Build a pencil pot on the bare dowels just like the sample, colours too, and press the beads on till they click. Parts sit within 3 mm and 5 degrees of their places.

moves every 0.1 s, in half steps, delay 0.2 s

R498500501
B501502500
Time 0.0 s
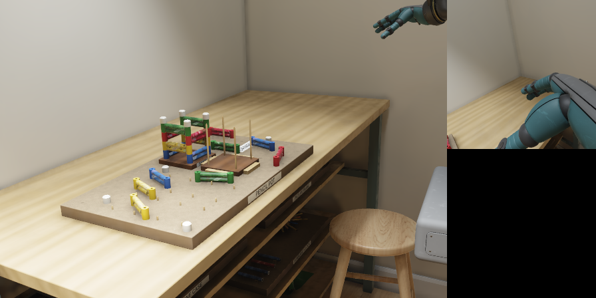C519 R594534564417553517513488598081t513490603i518589604m503590605e626497455

B505508499
B510517498
B516526497
B521534496
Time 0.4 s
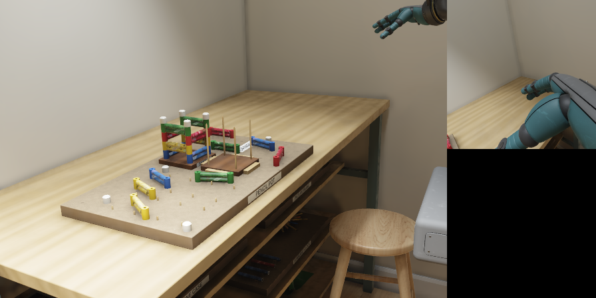C519 R592534563417552517513488598081t513490603i518589604m503590605e625497454

B526541495
B530547494
B533552493
B536557493
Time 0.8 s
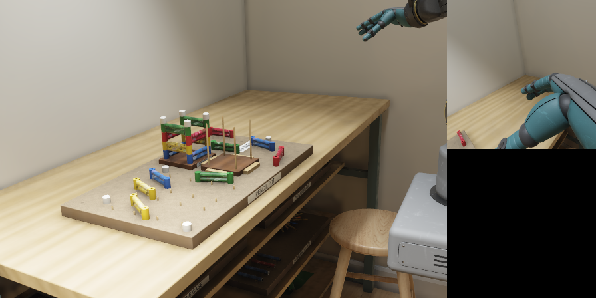C519 R579534555417553518514488598081t513490603i518589604m503590605e612497447

B538560493
B539562492
B539563492
B539563492
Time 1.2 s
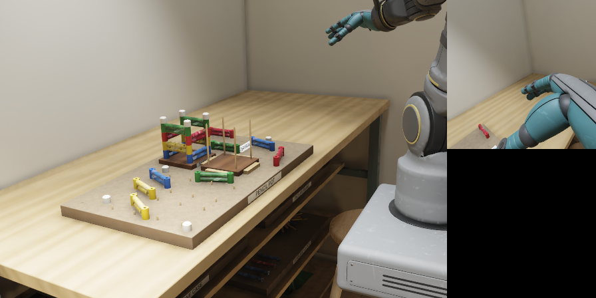C519 R556534543417553520516488598081t513490603i518589604m503590605e588497434

B538561493
B536557493
B533552493
B529547494
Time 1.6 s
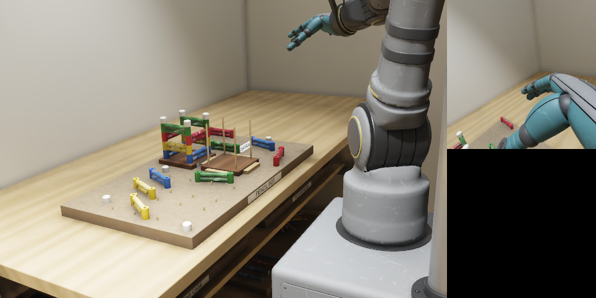C519 R535534531418553521518488598081t513490603i518589604m503590605e562497420

B525541495
B521534496
B517526497
B511518498
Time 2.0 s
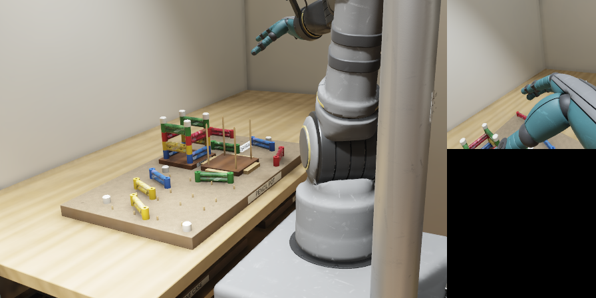C519 R514534520418553523520488597081t513490603i518589604m503590605e541497409

B506509499
hold
hold
hold
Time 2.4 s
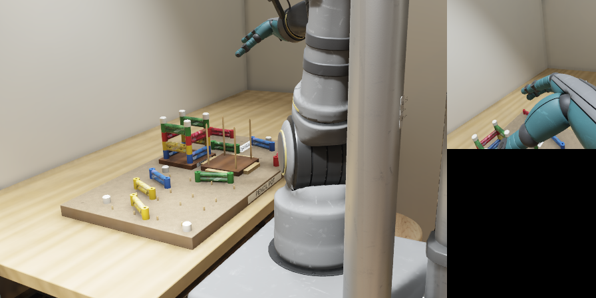C519 R508534517418553524520488597081t513490603i518589604m503590605e532497405

hold
R499502517496508490500t500501500i500499500m500499500
R502504536493518480500t500506501i500494501m500493500
R503516558489532467500t500511501i500489501m500488500
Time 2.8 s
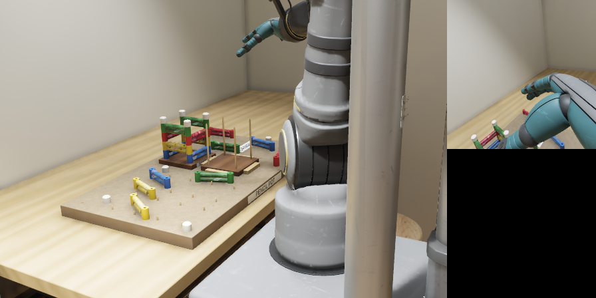C519 R508534517418553523520488597081t513490603i518589604m503590605e532497405

R505530575487540458500t500515501i500486501m500488500
R506542583486540457500t500513500i500488500m500488500
R506548585484538461500t500511500i500489500m500488500
R505550581485534468500t500512500i500489500m500488500
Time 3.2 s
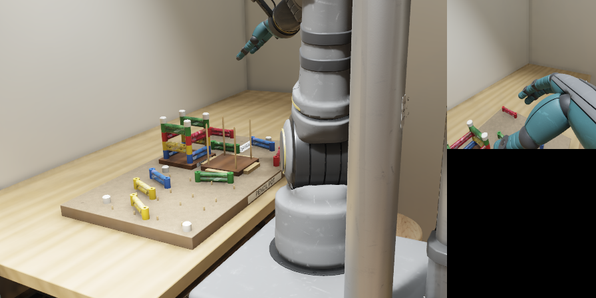C519 R510537525432566531532490594066t513500605i518578606m503579605e530496409

R504548571488528474500t500513500i500488500m500488500
R503544561489524478500t500511500i500488500m500488500
R504542553487520479500t500509500i500494500m500495500
R503542555486522481500t500503500i500495500m500495500
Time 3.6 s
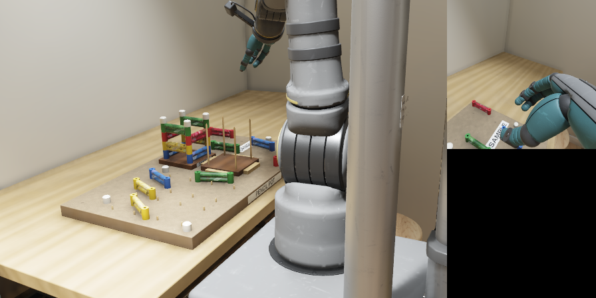C519 R512547540456583535550490586034t513516605i518562606m503563605e525495422

R505556570483528475500t500503500m500497500
R507576584478536469500t500503499i500495499m500497499
R507596590474542464500t500502500i500499500m500498500
R505606581471544464500
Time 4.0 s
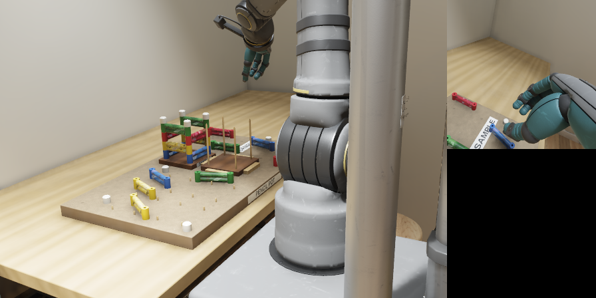C519 R513555550472591531560492580022t513522605i518556606m503557605e532496437

R502598557475536471500
R501580534482524479500e477568586
R501554513
R501534504496504495500
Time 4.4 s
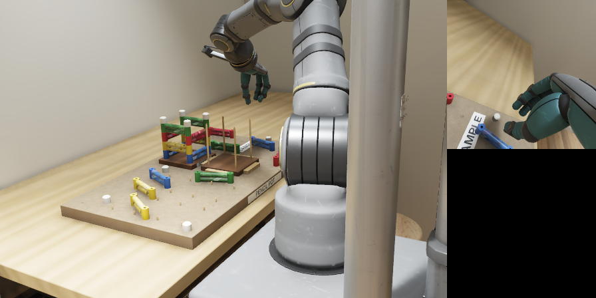C519 R515572562495598519575491565019t513524605i518555606m503555605e534510464

hold
hold
hold
hold
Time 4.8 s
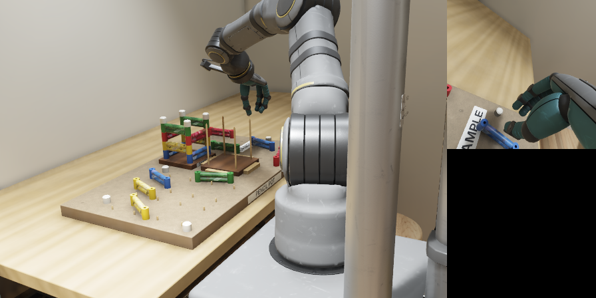C519 R515578563498599517577491563019t513524605i518555606m504555605e533515470

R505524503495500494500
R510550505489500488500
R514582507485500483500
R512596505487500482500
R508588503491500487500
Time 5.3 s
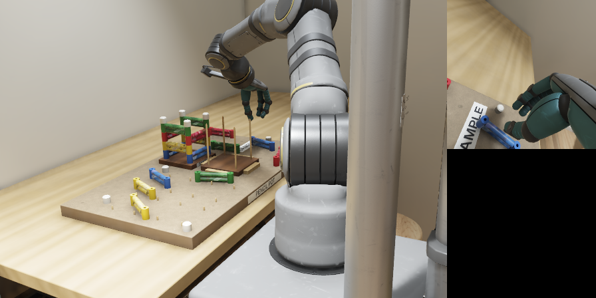C519 R516583564502599513577490563019t513524605i518555606m504555605e532517472

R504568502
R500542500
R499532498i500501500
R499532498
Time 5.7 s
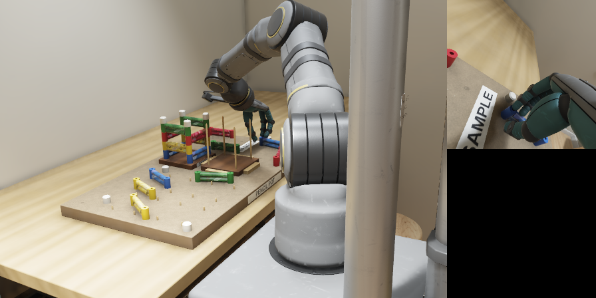C519 R518596564510599509576487564018t513524605i518554605m503555605e530523477

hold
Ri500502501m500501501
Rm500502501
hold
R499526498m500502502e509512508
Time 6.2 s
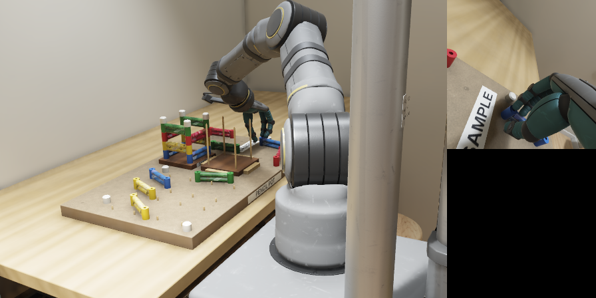C519 R518596564510599511576485563018t513524605i518554604m504555604e529524477

R499506498i500502502
R499478498
R502448493504498505500
R504420486519498510500
R509418471537498512500i500499499m500499499
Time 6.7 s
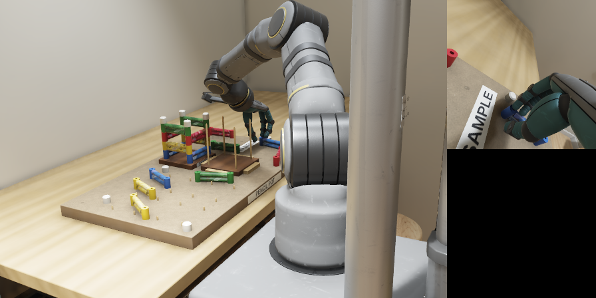C519 R518596564510599510576486564019t513524605i518555605m504555605e530524477

R511436461549498516500
R512462463547498514500
R509480468539498514500
R504494480528498510500e506478468
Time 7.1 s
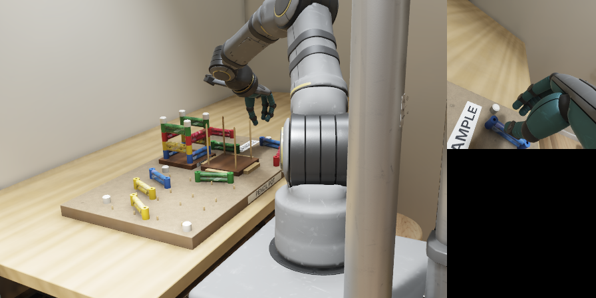C519 R519583561504596527576480562020t513524605i518555606m504556605e532512467

R502500490517498507500
hold
R499500498
hold
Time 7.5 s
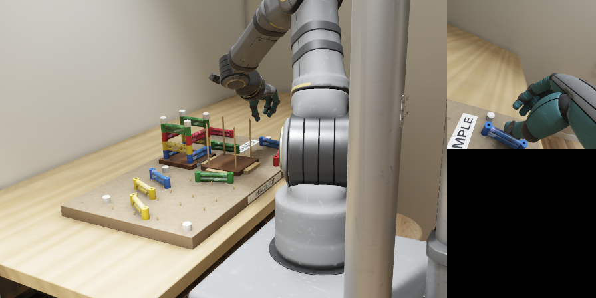C519 R520580557497589545577473558019t513524605i518555605m504555605e533506459

hold
hold
R502502506490498501500t500498500i500502500m500502500
R506506510479496503500
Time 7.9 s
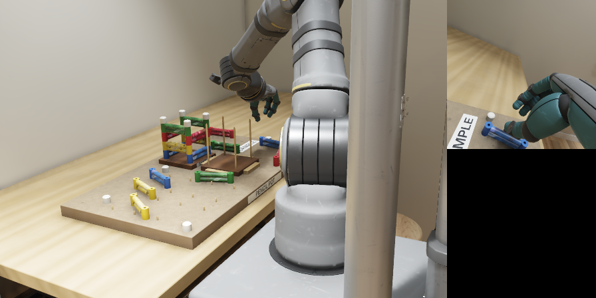C519 R520580557497589546577473558019t513524605i518555605m504555605e533506459

R512516519463496503500t500498500
R517528525453494504500
R518542530445492503500
R518552530443490505500
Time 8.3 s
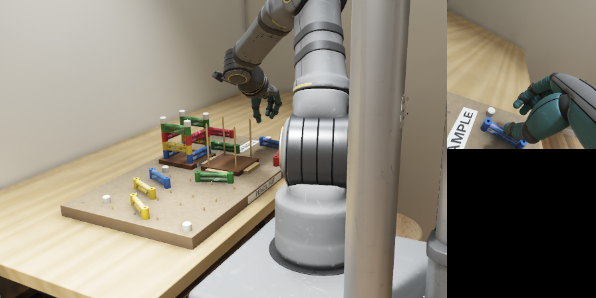C519 R521582559495594533576482562023t513522605i518557605m504557605e534507461

R515560524447490504500
R510562518456492501500
R506556510472494501500
R501546504
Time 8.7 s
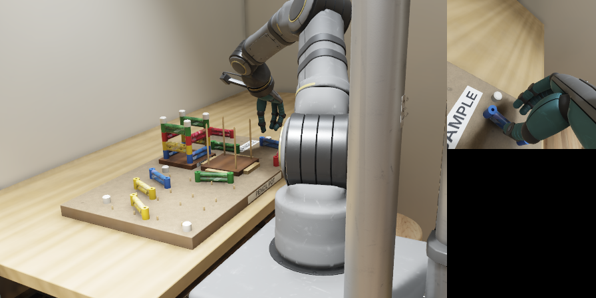C519 R524591562491600501573506568024t512521605i518557605m504557605e538517471

R501532502
R499520498
R500510500
hold
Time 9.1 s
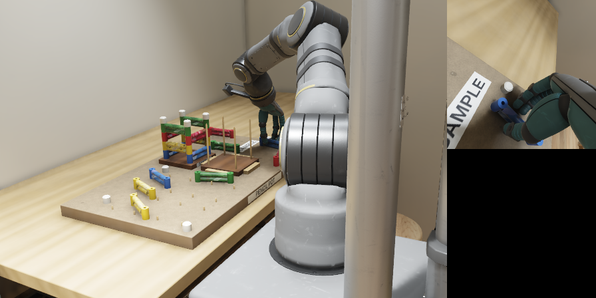C519 R525599563491599492572512569024t512521605i518557605m504557605e538524477

hold
hold
Rt501508500i500496500m500495500
Rm500496501
Rt501508500i500496501m500495501
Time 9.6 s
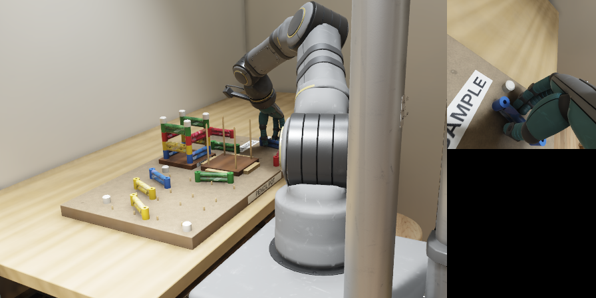C519 R525600563491599492572512569023t513522605i518557605m504557605e538525477

Ri500496500m500495500
Ri500496500
Ri500495499m500497499
Rt500502499i500495499m500497499
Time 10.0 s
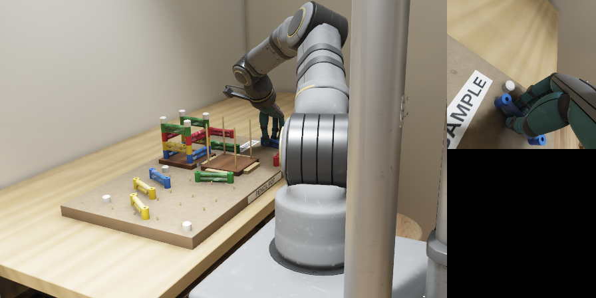C519 R525600563491599492572512569011t514529605i518553606m504552606e538525477

Rt499504498i500494499m500496498
Rm500495498
Rt499507498i500494499
Rt500510497i499493498m500496498
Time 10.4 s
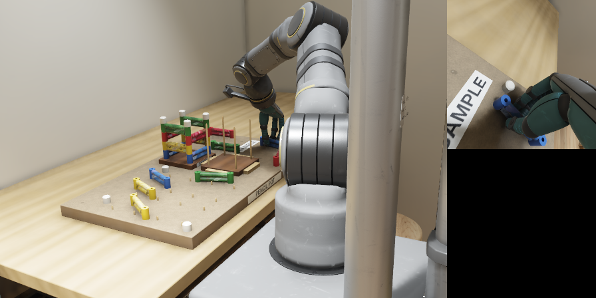C519 R525600563491599492572512569008t513529605i518550606m503549605e538525477

Rt500512497m500497498
hold
R499496498
R499472498e506494495
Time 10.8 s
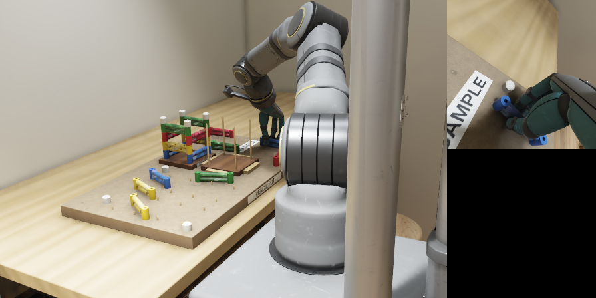C519 R525600563491599492572512569007t512529605i518548606m503549605e538525477

R496444495500496500500e509482486
R492416485500480500500
R486404472502460499500
R480412462502444499500
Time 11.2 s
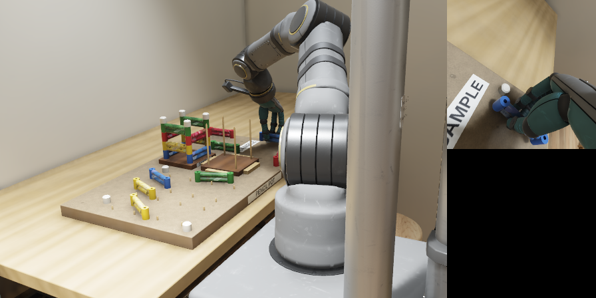C519 R525596563491599492571512569007t512529605i517548606m503549605e539524476

R476426455503436497500
R474442449503432497500
R471450446503432497500e531454433
R471458440502432499500
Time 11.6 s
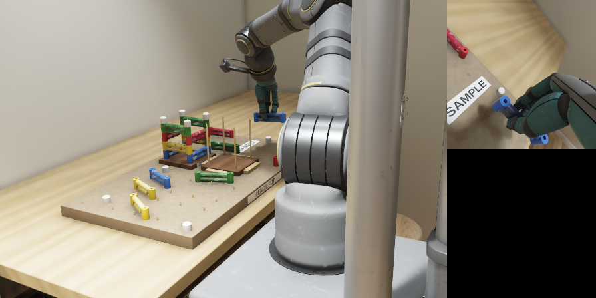C519 R522580556495599491545510589007t512529605i517548606m503549605e543513467

R469464437503432500500
R467470436503432500500
R466474434503430500500
R467480436501430502500e551500455
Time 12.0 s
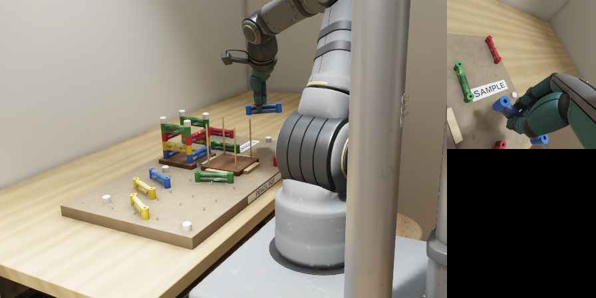C519 R517573546500600492507508599007t512529605i517548606m503549605e548506455

R470484436501432502500e566514466
R470488439503432503500e574528478
R471490443503432503500
R474494449503430503500
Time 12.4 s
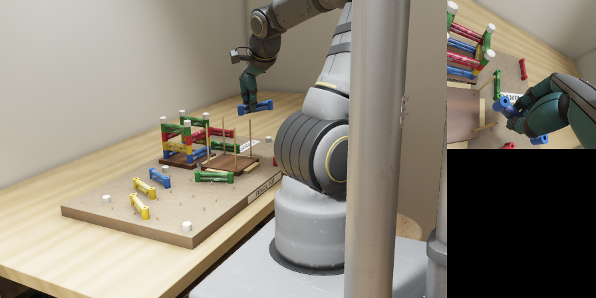C519 R511570535503600494467506594007t512529605i517548606m503549605e555504446

R478498453501432504500
R481504461500436503500
R485506471500444503500
R488508481501458502500
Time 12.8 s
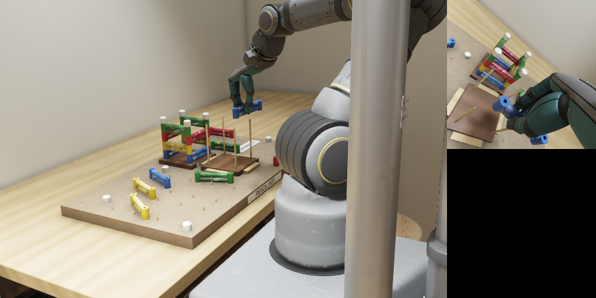C519 R507569526503600497432504573007t512529605i517548606m503549605e567511445

R492508488501472502500
R495508491500484500500
R496508495498492501500
R497506497498496501500
